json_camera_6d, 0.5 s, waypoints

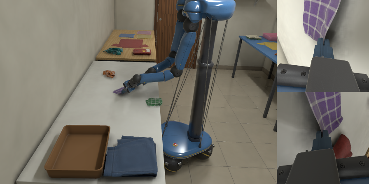R -3 -71 2157, -52 46 72, -56 -82 12, 2. L -131 -2 2019, -53 45 72, 55 83 -11, 2. Base. Camera 950, 2 -89 -45
{"right": {"position": [-0.003, -0.071, 2.157], "rotation": [-0.649, 0.340, -0.681, -0.556, -0.823, 0.119], "gripper": 0.002}, "left": {"position": [-0.131, -0.002, 2.019], "rotation": [0.642, -0.335, 0.689, 0.552, 0.826, -0.113], "gripper": 0.002}, "base": [0.000, 0.000, 0.000]}

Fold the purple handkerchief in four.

{"right": {"position": [0.011, -0.053, 2.153], "rotation": [-0.643, 0.338, -0.687, -0.521, -0.851, 0.069], "gripper": 0.005}, "left": {"position": [-0.118, 0.014, 2.016], "rotation": [0.642, -0.336, 0.689, 0.519, 0.852, -0.068], "gripper": 0.004}, "base": [0.000, 0.000, 0.000]}
